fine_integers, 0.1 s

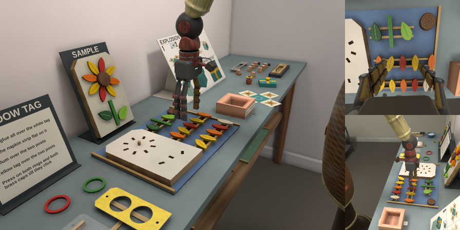R 598 170 82, 1 0 -100, 14 -99 0, 88. Camera 68 814 465, 62 -66 -43, -74 -68 -3
59750,16992,8248,-31308,-2205,-96,8821

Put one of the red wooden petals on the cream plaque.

60211,16986,6526,-31323,-2204,125,4827
